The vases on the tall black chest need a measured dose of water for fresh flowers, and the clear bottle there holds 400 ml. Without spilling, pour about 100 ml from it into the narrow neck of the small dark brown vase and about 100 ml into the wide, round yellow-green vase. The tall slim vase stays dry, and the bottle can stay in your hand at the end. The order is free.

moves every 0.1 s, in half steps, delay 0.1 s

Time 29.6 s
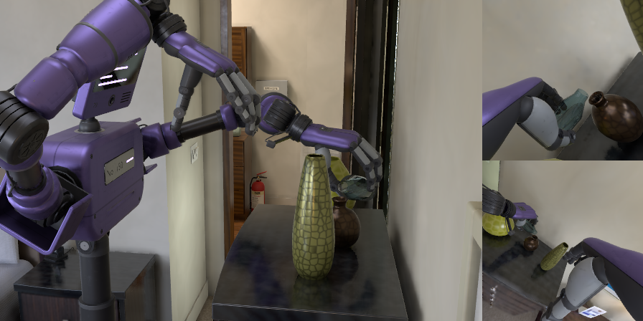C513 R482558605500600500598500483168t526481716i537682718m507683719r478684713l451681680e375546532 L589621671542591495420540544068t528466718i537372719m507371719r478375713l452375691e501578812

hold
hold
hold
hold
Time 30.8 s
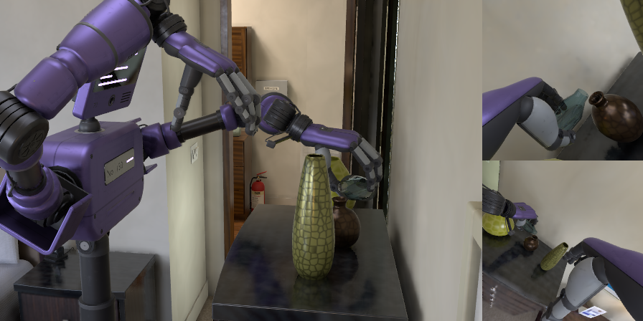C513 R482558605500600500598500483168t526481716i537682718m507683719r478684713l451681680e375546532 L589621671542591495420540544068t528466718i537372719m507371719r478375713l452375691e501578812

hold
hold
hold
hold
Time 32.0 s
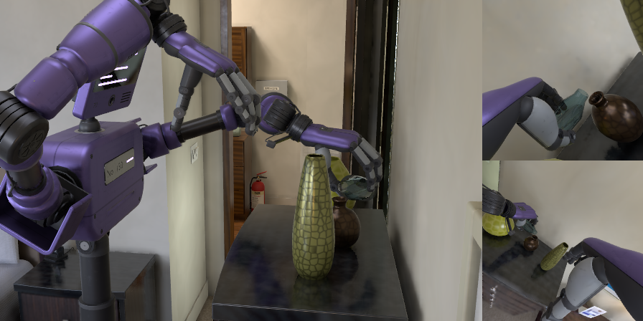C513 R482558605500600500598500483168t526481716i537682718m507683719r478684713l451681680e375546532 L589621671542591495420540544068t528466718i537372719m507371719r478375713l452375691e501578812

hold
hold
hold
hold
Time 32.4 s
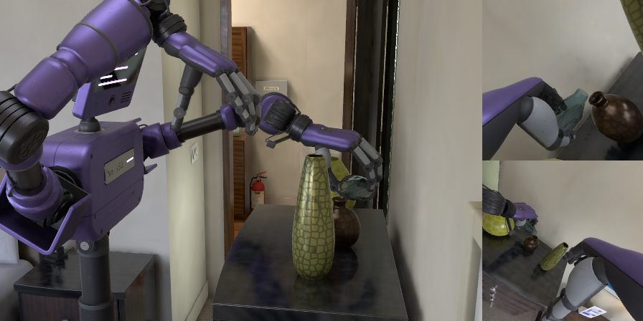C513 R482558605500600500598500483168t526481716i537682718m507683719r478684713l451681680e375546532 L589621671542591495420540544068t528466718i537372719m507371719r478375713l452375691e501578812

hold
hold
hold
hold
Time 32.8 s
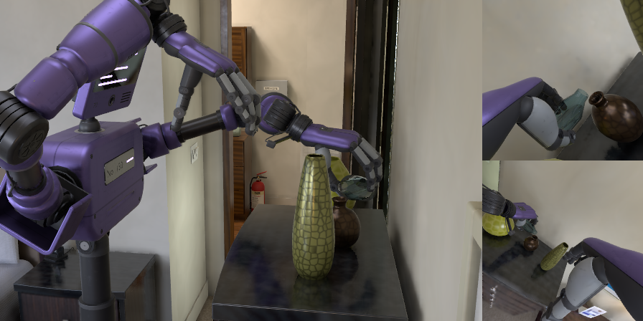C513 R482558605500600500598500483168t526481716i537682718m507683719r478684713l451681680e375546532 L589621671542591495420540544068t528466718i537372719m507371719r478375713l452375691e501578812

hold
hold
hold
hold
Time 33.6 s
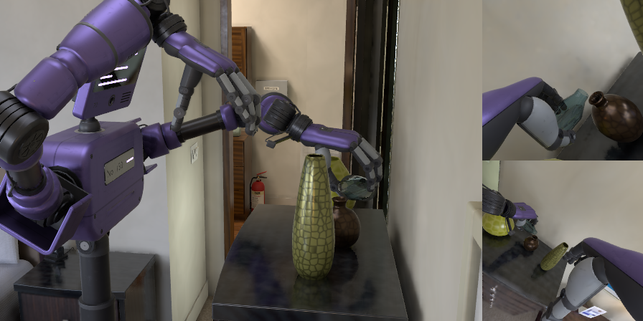C513 R482558605500600500598500483168t526481716i537682718m507683719r478684713l451681680e375546532 L589621671542591495420540544068t528466718i537372719m507371719r478375713l452375691e501578812

hold
hold
hold
hold
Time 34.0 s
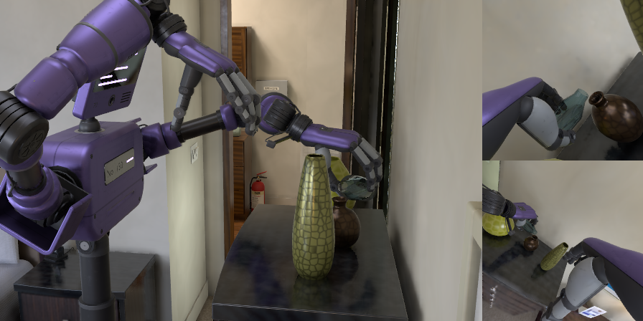C513 R482558605500600500598500483168t526481716i537682718m507683719r478684713l451681680e375546532 L589621671542591495420540544068t528466718i537372719m507371719r478375713l452375691e501578812

hold
hold
hold
hold
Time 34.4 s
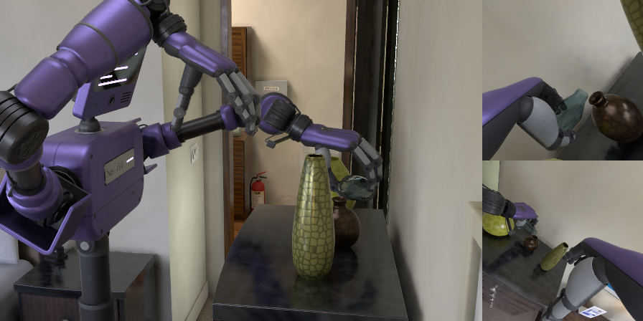C513 R482558605500600500598500483168t526481716i537682718m507683719r478684713l451681680e375546532 L589621671542591495420540544068t528466718i537372719m507371719r478375713l452375691e501578812

hold
hold
hold
hold
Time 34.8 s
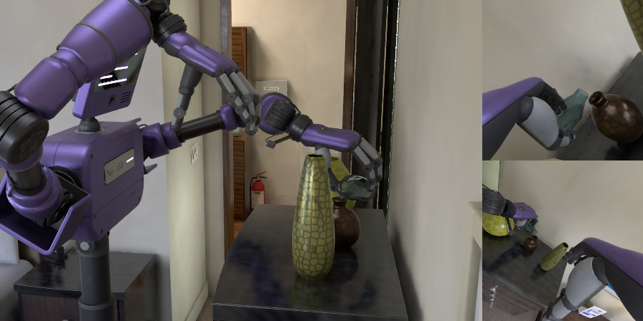C513 R482558605500600500598500483168t526481716i537682718m507683719r478684713l451681680e375546532 L589621671542591495420540544068t528466718i537372719m507371719r478375713l452375691e501578812

hold
hold
hold
hold
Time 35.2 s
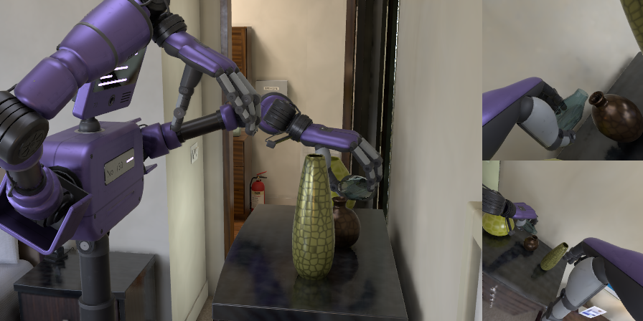C513 R482558605500600500598500483168t526481716i537682718m507683719r478684713l451681680e375546532 L589621671542591495420540544068t528466718i537372719m507371719r478375713l452375691e501578812

hold
hold
hold
hold
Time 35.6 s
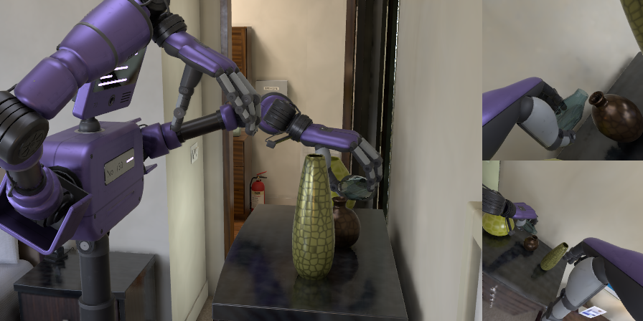C513 R482558605500600500598500483168t526481716i537682718m507683719r478684713l451681680e375546532 L589621671542591495420540544068t528466718i537372719m507371719r478375713l452375691e501578812

hold
hold
hold
L497486503
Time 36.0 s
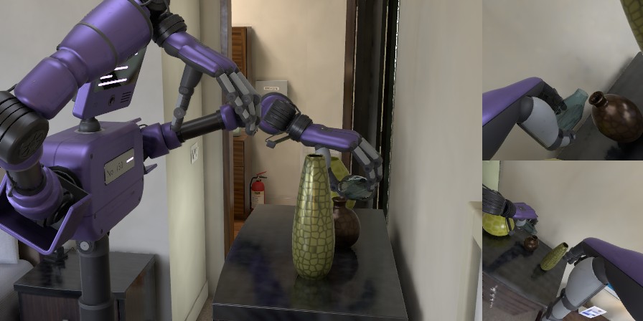C513 R482558605500600500598500483168t526481716i537682718m507683719r478684713l451681680e375546532 L589621671542591495420540544068t528466718i537372719m507371719r478375713l452375691e501578812

L500472508
L503450518500498500500
L503432526500496500500e495482489
L501418537502494499500e491474496
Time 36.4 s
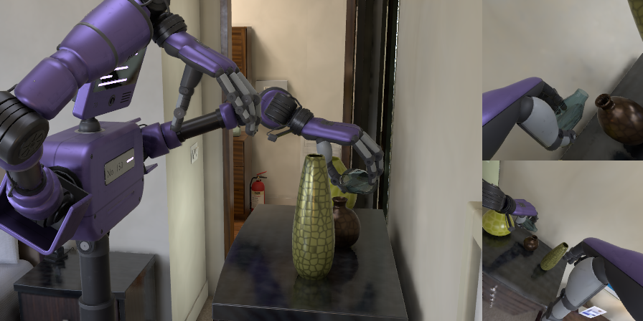C513 R482558605500600500598500483168t526481716i537682718m507683719r478684713l451681680e375546532 L591612675542591495419540543068t528466718i537372719m507371719r478375713l452375691e500574813

L500412548502494499500e490474501
L499416558500492500500e490478511
L497422567500490500500e491482515
L493432574500490500500e492488525
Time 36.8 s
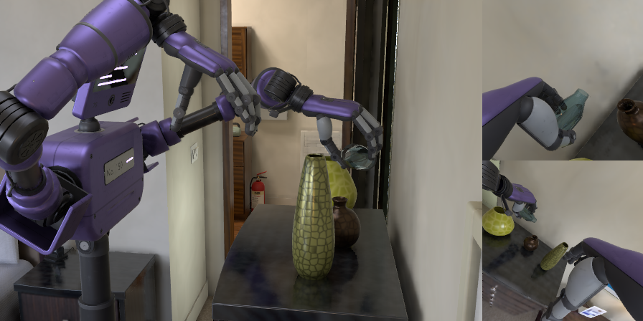C513 R482558605500600500598500483168t526481716i537682718m507683719r478684713l451681680e375546532 L591595687542591498417540538068t528466718i537372719m507371719r478375713l452375691e496566819

L488444582500488500500e492492531
L484458589498488501500e492496539
L481470594501488502500e493502543
L480482596501486504500e493506543
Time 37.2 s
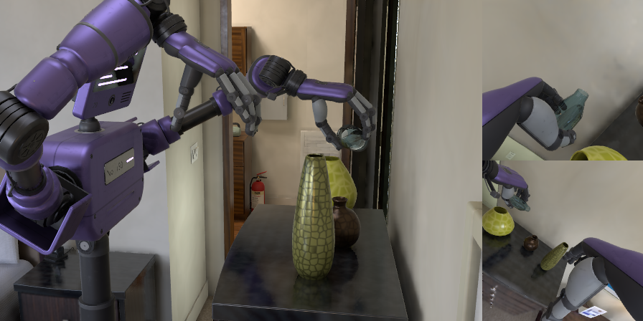C513 R481558605500600500598500483168t526481716i537682718m507683719r478684713l451681680e375546532 L589585706543590499414542530068t528466718i537372719m507371719r478375713l452375691e492562833

L480494596501486504500e493508543
L477510595503486505500e495514543
R496498501 L474518591503484505500e496516538
L474526590503484505500e495518534
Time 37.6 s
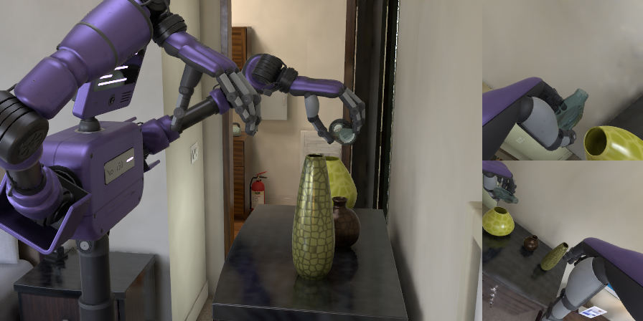C513 R482558605500600500598500483168t526481716i537682718m507683719r478684713l451681680e375545532 L585587727543590502411542520068t528466718i537372719m507371719r478375713l452375691e488564849

L475534585505484505500e497522530
L477540570507484504500e502520516
L479540553509486504500e506514500
L482538534511488503500e512510484
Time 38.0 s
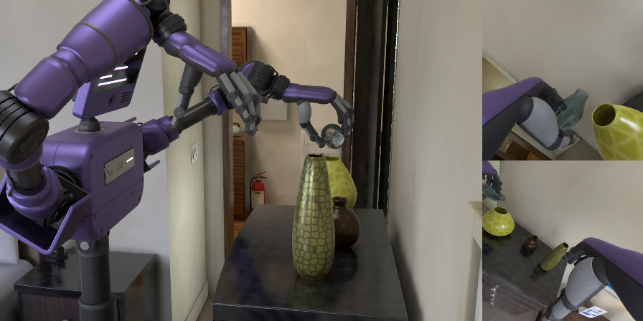C513 R482558606500600500598500483168t526481716i537682718m507683719r478684713l451681680e375546532 L580595744543590508410542511068t528466718i537372719m507371719r478375713l452375691e484567860

L484532519513488503500e519506470
L489522505511490503500e521504461
L491514498e519504462
L493504498505498503500
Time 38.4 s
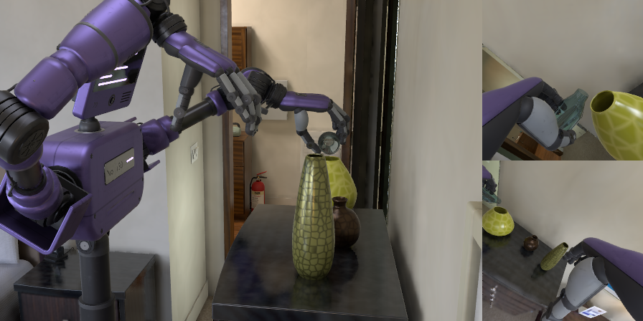C513 R482558605500600500598500483168t526481716i537682718m507683719r478684713l451681680e375546532 L579601747542590515409541508068t528466718i537372719m507371719r478375713l452375691e485567858

hold
L494496500502500501500
hold
L496496499
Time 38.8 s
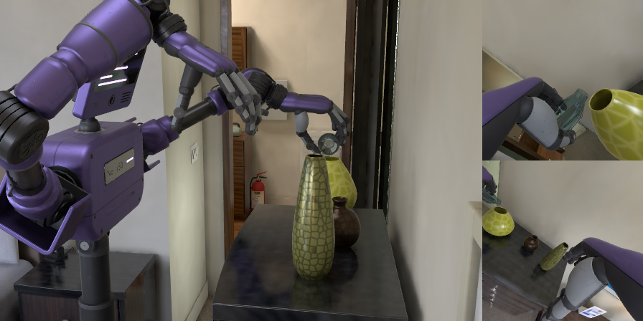C513 R482558606500600500598500483168t526481716i537682718m507683719r478684713l451681680e375546532 L578602747541590517409540508068t528466718i537372719m507371719r478375713l452375691e485566857

hold
hold
hold
hold
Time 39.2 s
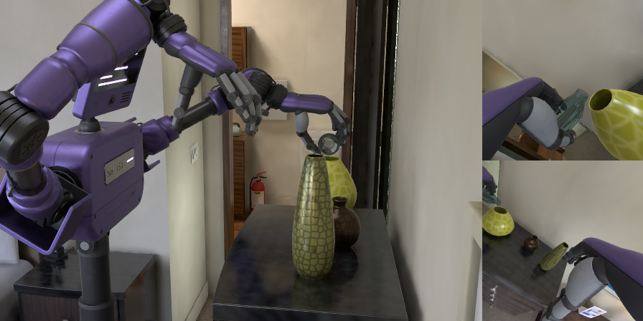C513 R482558605500600500598500483168t526481716i537682718m507683719r478684713l451681680e375546532 L579602747541590517409540508068t528466718i537372719m507371719r478375713l452375691e485566857

hold
hold
hold
hold
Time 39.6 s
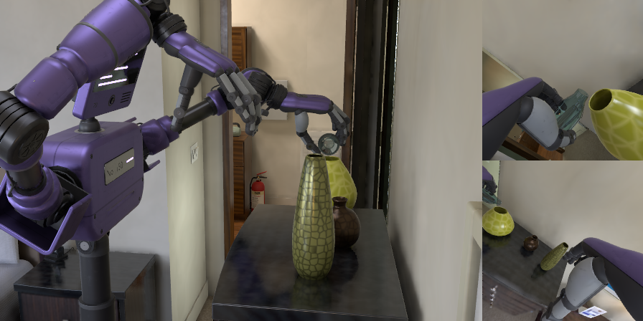C513 R482558605500600500598500483168t526481716i537682718m507683719r478684713l451681680e375546532 L579602747541590517409540508068t528466718i537372719m507371719r478375713l452375691e485566857

hold
hold
hold
hold
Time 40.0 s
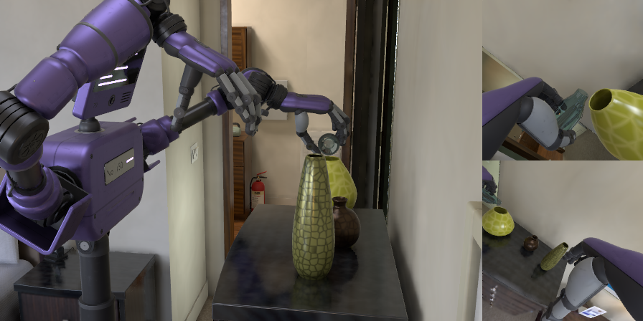C513 R482558605500600500598500483168t526481716i537682718m507683719r478684713l451681680e375546532 L579602747541590517409540508068t528466718i537372719m507371719r478375713l452375691e485566857

hold
hold
hold
hold
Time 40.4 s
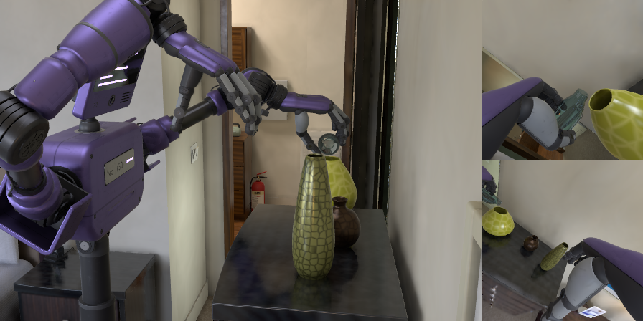C513 R482558605500600500598500483168t526481716i537682718m507683719r478684713l451681680e375546532 L579602747541590517409540508068t528466718i537372719m507371719r478375713l452375691e485566857

hold
hold
hold
L497500497508500498500
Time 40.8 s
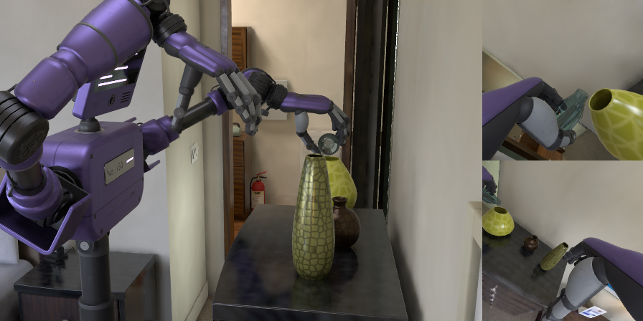C513 R482558605500600500598500483168t526481716i537682718m507683719r478684713l451681680e375546532 L579602747541590517409540508068t528466718i537372719m507371719r478375713l452375691e485566857

L498504494514500498500
L496500493516498498500
L495492495515498496500
L495486495514500496500
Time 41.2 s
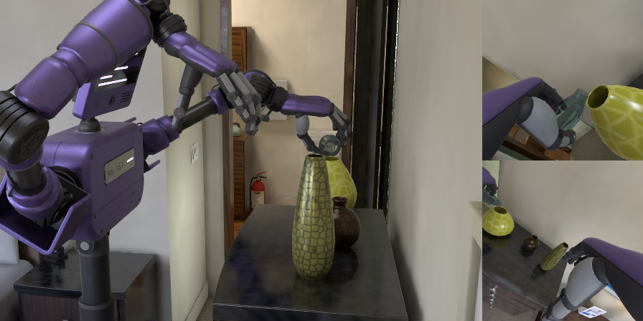C513 R482558605500600500598500482168t526481716i537682718m507683719r478684713l451681680e375546532 L579602746542587527409541512068t528466718i537372719m507371719r478375713l452375691e487564852

L493486498512502499500
L494486500510502499500
L495488497506500498500
L495492497503500497500
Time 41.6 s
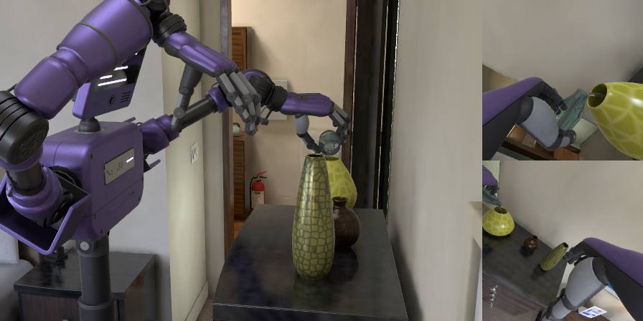C513 R482558605500600500598500483168t526481716i537682718m507683719r478684713l451681680e375546532 L579600747543584533410540515068t528466718i537372719m507371719r478375713l452375691e487561849

hold
hold
L494494502500500500500
hold
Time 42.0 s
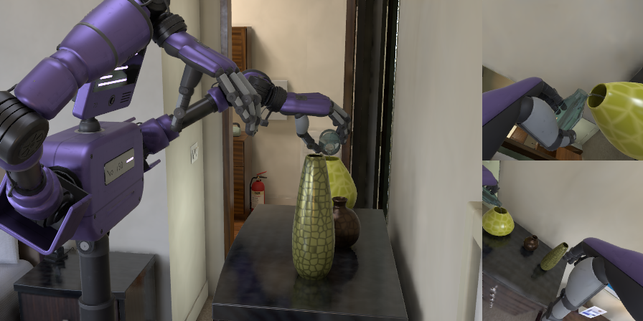C513 R482558605500600500598500483168t526481716i537682718m507683719r478684713l451681680e375546532 L579600746544583534410541516068t528466718i537372719m507371719r478375713l452375691e487561848

L496494499502500499500
L496494499
L496494499
hold
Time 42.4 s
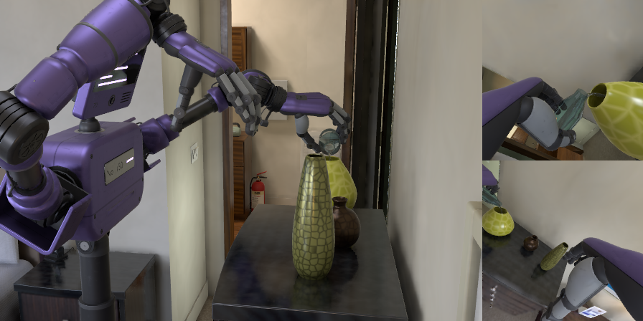C513 R482558605500600500598500483168t526481716i537682718m507683719r478684713l451681680e375546532 L579599746544583535410541516068t528466718i537372719m507371719r478375713l452375691e487561847

L494494500502500499500
hold
hold
L496496499
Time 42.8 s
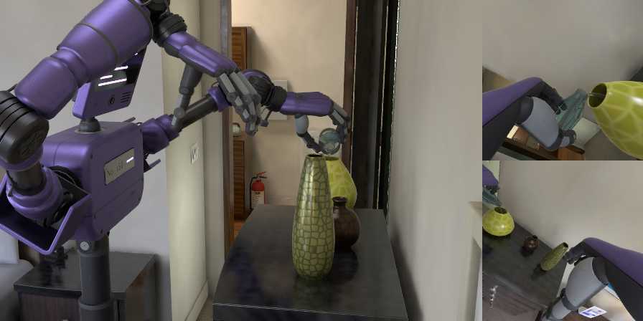C513 R482558605500600500598500483168t526481716i537682718m507683719r478684713l451681680e375546532 L579599746544582535410541516068t528466718i537372719m507371719r478375713l452375691e487560847

hold
L496494501502500499500
hold
hold
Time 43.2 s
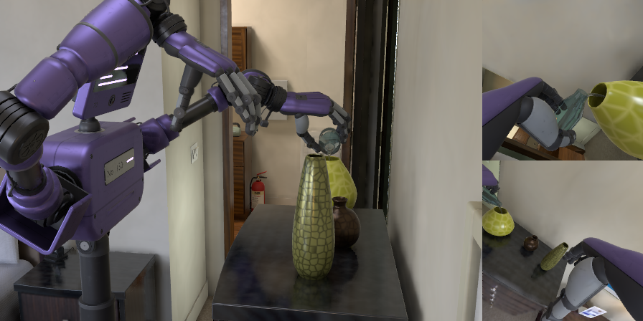C513 R482558605500600500598500483168t526481716i537682718m507683719r478684713l451681680e375546532 L579599747544582536410541517068t528466718i537372719m507371719r478375713l452375691e487560846

hold
L496494499502500499500
hold
hold
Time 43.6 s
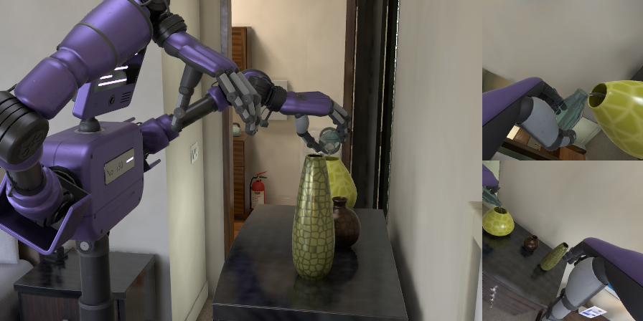C513 R482558605500600500598500483168t526481716i537682718m507683719r478684713l451681680e375546532 L579599746545582537410541517068t528466718i537372719m507371719r478375713l452375691e487560846

hold
hold
L494494500502500499500
Le510504481
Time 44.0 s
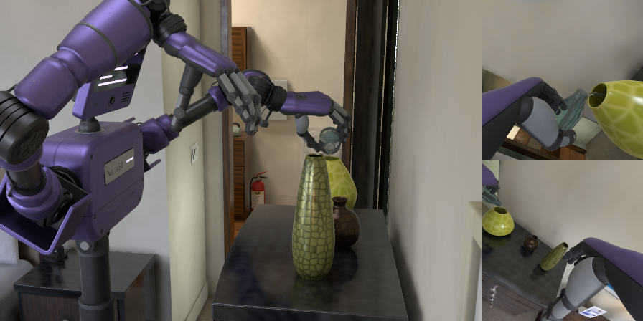C513 R482558605500600500598500483168t526481716i537682718m507683719r478684713l451681680e375546532 L579598746545581537411541517068t528466718i537372719m507371719r478375713l452375691e487559846

hold
hold
L496496499
L496494499502500499500
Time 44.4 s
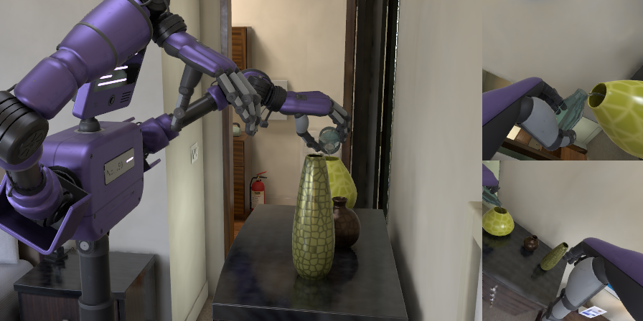C513 R482558605500600500598500483168t526481716i537682718m507683719r478684713l451681680e375546532 L579598746545581538411541518068t528466718i537372719m507371719r478375713l452375691e486559845

L496496499500500500500
L497504503490500503500
L496512507480500503500
L496516509476500504500
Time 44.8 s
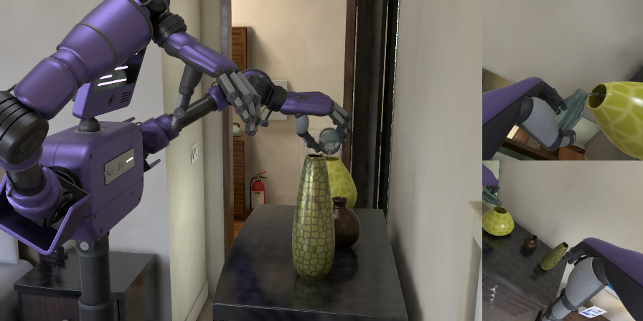C513 R482558605500600500598500482168t526481716i537682718m507683719r478684713l451681680e375546532 L579600746544584532410541515068t528466718i537372719m507371719r478375713l452375691e487561848

L497514511476500504500
L497508505483500505500
L496502501488500503500
L495498497494500502500
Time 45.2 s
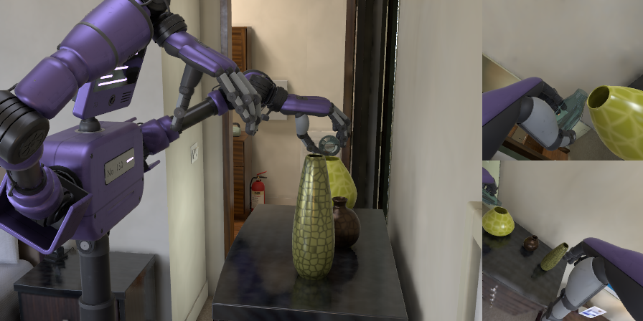C513 R482558606500600500598500483168t526481716i537682718m507683719r478684713l451681680e375546532 L579603747541589521409540510068t528466718i537372719m507371719r478375713l452375691e487566854

hold
hold
hold
hold
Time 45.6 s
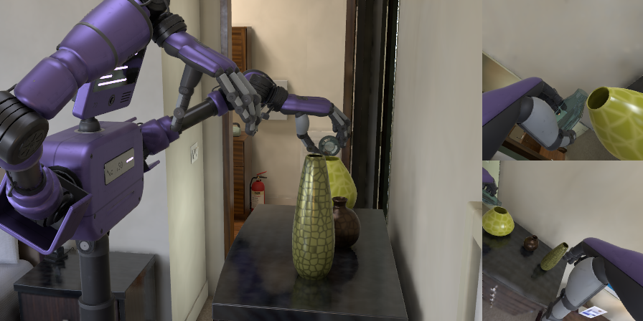C513 R482558605500600500598500483168t526481716i537682718m507683719r478684713l451681680e375546532 L579603746541589519409540509068t528466718i537372719m507371719r478375713l452375691e487567855

hold
L496496501
Le509506487
hold
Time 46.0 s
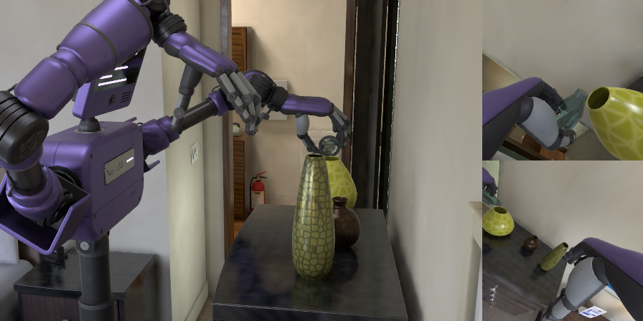C513 R482558605500600500598500483168t526481716i537682718m507683719r478684713l451681680e375546532 L579603747541589519409540509068t528466718i537372719m507371719r478375713l452375691e486566855

L496494499
hold
hold
hold
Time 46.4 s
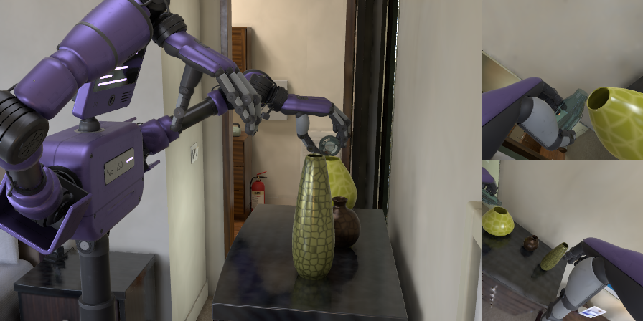C513 R482558605500600500598500483168t526481716i537682718m507683719r478684713l451681680e375546532 L579603746541589520409540509068t528466718i537372719m507371719r478375713l452375691e486566855

hold
hold
hold
hold
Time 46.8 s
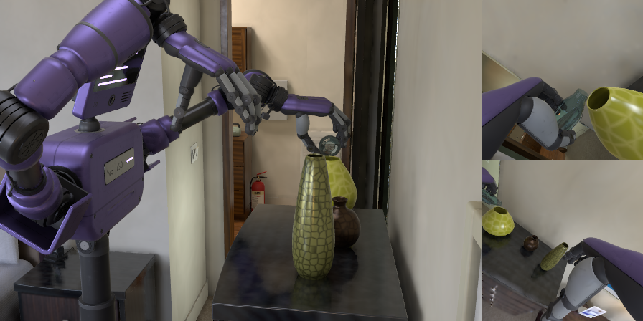C513 R482558605500600500598500483168t526481716i537682718m507683719r478684713l451681680e375546532 L579603746541589519409540509068t528466718i537372719m507371719r478375713l452375691e486566855

hold
hold
hold
hold
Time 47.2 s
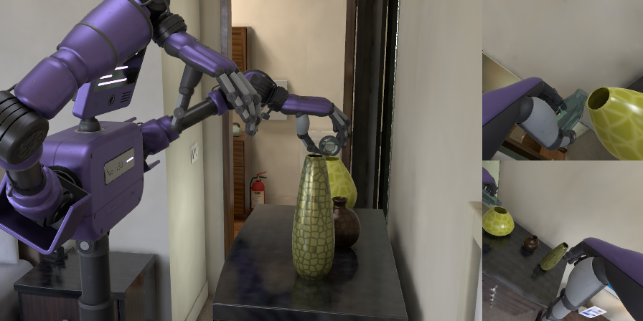C513 R482558605500600500598500483168t526481716i537682718m507683719r478684713l451681680e375546532 L579603746541589520409540509068t528466718i537372719m507371719r478375713l452375691e486566855

hold
hold
hold
hold
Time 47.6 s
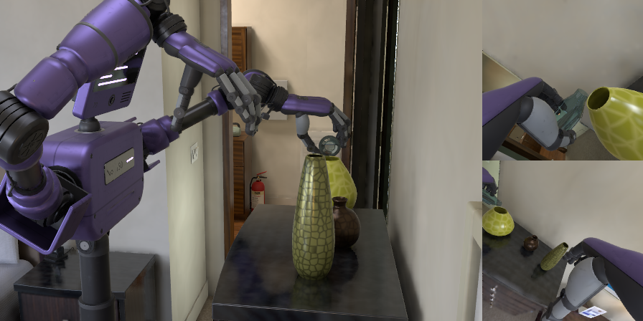C513 R482558605500600500598500483168t526481716i537682718m507683719r478684713l451681680e375546532 L579603746541589520409540509068t528466718i537372719m507371719r478375713l452375691e486566855

hold
hold
hold
hold
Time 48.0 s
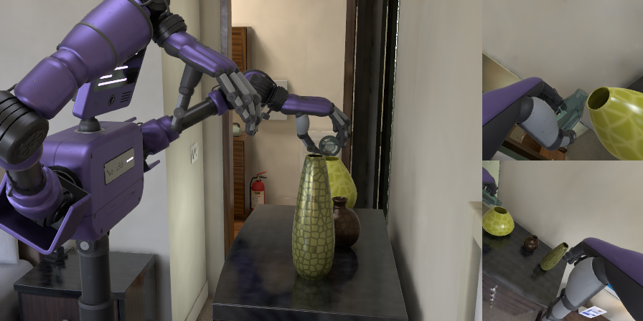C513 R482558605500600500598500483168t526481716i537682718m507683719r478684713l451681680e375546532 L579603746541589520409540509068t528466718i537372719m507371719r478375713l452375691e486566855

hold
hold
hold
hold
